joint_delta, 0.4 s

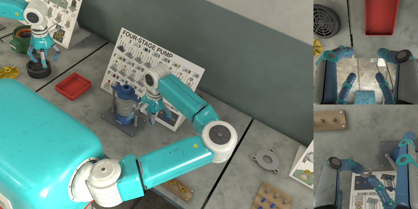R joints 94 61 -71 116 104 -90 33, 401 -186 163, -1 0 -100, 74 67 -1, 17, tips 0 -15 111, 82 0 119, 0 15 110, -81 0 120. L joints 110 89 -90 127 -67 85 13, 355 306 199, 1 0 -100, 71 -70 1, 59, tips 0 36 123, 37 0 124, 0 -37 123, -36 0 123. Torso joints 363. Base. Camera -221 -504 1004, 61 29 -74, 55 -82 13

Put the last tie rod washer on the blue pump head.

R572371494347522470468486t500503498i504500497m500496498r500500500 L498499499500499498500499t500501500i501500500m500500500r500500500 T501 B500500500
